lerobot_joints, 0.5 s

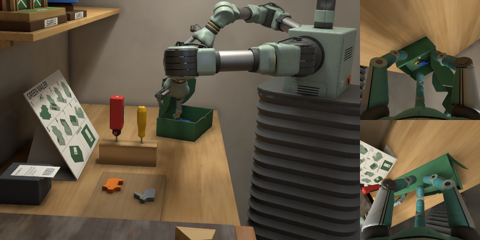R joints 107 37 -95 109 -120 75 15, 569 -83 1150, 47 32 -82, -61 -55 -56, 17, tips 0 -17 147, 15 7 147, -14 9 147. L joints 89 51 -97 119 -126 63 78, 513 140 1004, 36 -40 -84, 90 39 20, 61, tips 0 38 147, 33 -19 147, -33 -19 147. Torso joints 423. Base. Camera -312 1636 1438, 45 -85 -27, -88 -48 5
{"right_j1.pos": 107.1, "right_j2.pos": 36.9, "right_j3.pos": -95.0, "right_j4.pos": 109.2, "right_j5.pos": -119.6, "right_j6.pos": 75.3, "right_j7.pos": 15.2, "right_grip.pos": 12, "right_thumb_x.pos": 0.0, "right_thumb_y.pos": -17.2, "right_thumb_z.pos": 146.5, "right_index_x.pos": 14.7, "right_index_y.pos": 7.4, "right_index_z.pos": 146.9, "right_middle_x.pos": -13.6, "right_middle_y.pos": 9.0, "right_middle_z.pos": 146.6, "left_j1.pos": 88.6, "left_j2.pos": 50.6, "left_j3.pos": -96.7, "left_j4.pos": 119.2, "left_j5.pos": -125.9, "left_j6.pos": 62.8, "left_j7.pos": 77.7, "left_grip.pos": 43, "left_thumb_x.pos": 0.0, "left_thumb_y.pos": 38.4, "left_thumb_z.pos": 146.5, "left_index_x.pos": 33.2, "left_index_y.pos": -19.3, "left_index_z.pos": 146.6, "left_middle_x.pos": -33.1, "left_middle_y.pos": -19.1, "left_middle_z.pos": 146.6, "t1.pos": 423.4, "forward.pos": 0.0, "left.pos": 0.0, "turn_left.pos": 0.0}

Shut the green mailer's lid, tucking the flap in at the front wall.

{"right_j1.pos": 98.5, "right_j2.pos": 42.1, "right_j3.pos": -87.8, "right_j4.pos": 87.9, "right_j5.pos": -100.9, "right_j6.pos": 77.0, "right_j7.pos": 17.6, "right_grip.pos": 21, "right_thumb_x.pos": 0.0, "right_thumb_y.pos": -23.3, "right_thumb_z.pos": 146.7, "right_index_x.pos": 20.9, "right_index_y.pos": 11.6, "right_index_z.pos": 146.8, "right_middle_x.pos": -19.7, "right_middle_y.pos": 12.0, "right_middle_z.pos": 146.8, "left_j1.pos": 89.4, "left_j2.pos": 54.1, "left_j3.pos": -89.7, "left_j4.pos": 109.6, "left_j5.pos": -103.2, "left_j6.pos": 65.0, "left_j7.pos": 73.1, "left_grip.pos": 40, "left_thumb_x.pos": 0.0, "left_thumb_y.pos": 37.5, "left_thumb_z.pos": 146.5, "left_index_x.pos": 32.2, "left_index_y.pos": -18.4, "left_index_z.pos": 146.6, "left_middle_x.pos": -31.5, "left_middle_y.pos": -18.0, "left_middle_z.pos": 146.7, "t1.pos": 423.4, "forward.pos": 0.1, "left.pos": 0.0, "turn_left.pos": 0.0}
